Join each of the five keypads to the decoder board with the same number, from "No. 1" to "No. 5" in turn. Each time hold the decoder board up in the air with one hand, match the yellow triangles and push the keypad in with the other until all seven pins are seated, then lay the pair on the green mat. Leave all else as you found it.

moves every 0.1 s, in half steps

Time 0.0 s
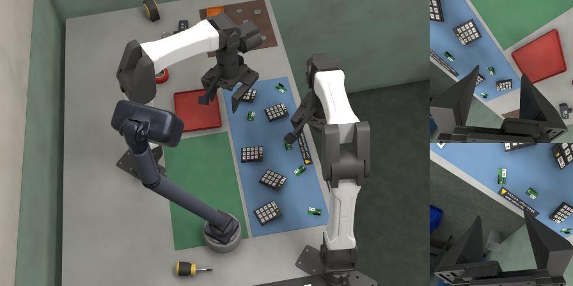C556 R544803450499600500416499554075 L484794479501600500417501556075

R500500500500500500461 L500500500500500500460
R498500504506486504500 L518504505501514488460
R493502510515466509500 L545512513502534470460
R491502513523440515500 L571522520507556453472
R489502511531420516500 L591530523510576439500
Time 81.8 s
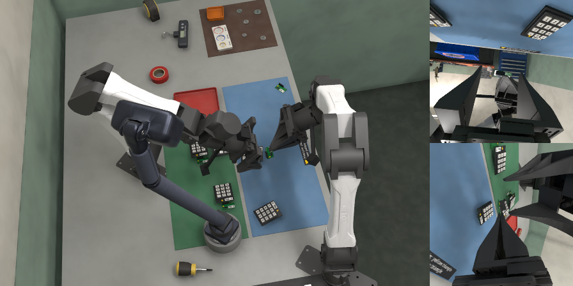C556 R516803448413550498451414484001 L507805443578560516481499598066

R605460518510530493500 L463476478453460589500
R637450518514540491500 L482476461450454597500
R653446513515546489500 L492488436452456601500
R648448503515546489500 L490516400458464603500
R628454494513540489500 L490540372464472600500
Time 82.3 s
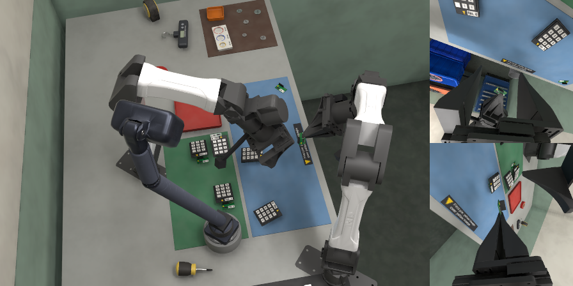C556 R540795452418552525445417491001 L515798436542590509459511591066

R592466491510528491500 L498568358473482588500
R560478490506518494500 L508586361482490569500
R534488492504510494500 L500594394489494551500
R518494493 L490592432494496534500
R510496495 L480570465497496522500
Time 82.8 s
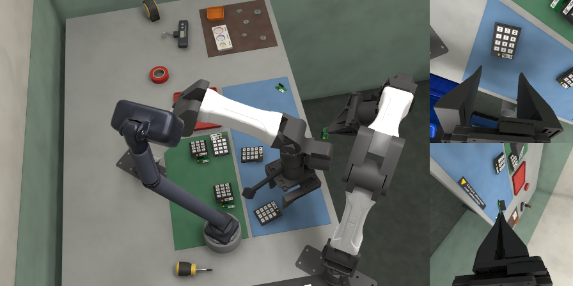C556 R553790451424553539441419495001 L519813413504600500452502588066

L483548485499496514500
L492528492
L498518496
L500510496
hold
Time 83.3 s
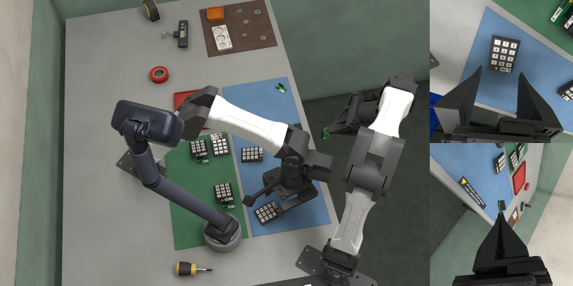C556 R553790451425553539441420495001 L516819412498600500452499588066

L504504496498498500500
L504502496
hold
L504504494
L506516494498500498500
L510530491496500496500
L508540492
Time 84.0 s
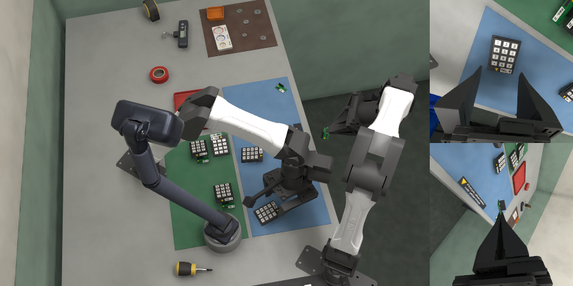C556 R553790451425553539441420495001 L516820412498600500452499588066

L506542494496500498500
L506534494
L506524494498500500500
hold
L504510496
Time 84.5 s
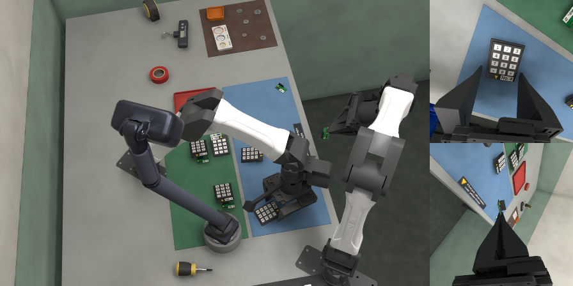C556 R553790451425553539441420495001 L516826412498600500452499588066

hold
hold
L502502496498500500460
L502502496498500500460
L502502496498500500460
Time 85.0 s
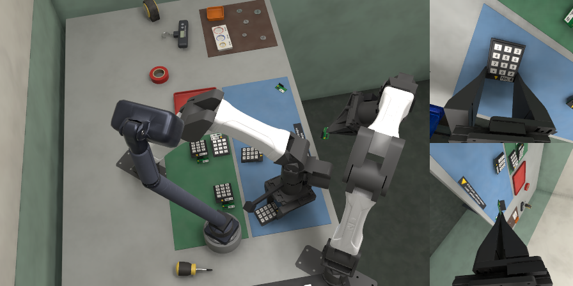C556 R553790451425553539441420495001 L516827411497600500452499588050

L502502498498500500490
R500502498 L500500498500500500490
R488510505502494496500 L492484506502502504490
R471518510504486496500 L485464519508502504500
R441528514504474494500 L490438541514502497500
R411538513504464494500 L496416564519502487500
R378548507504452492500 L496400596526500472500
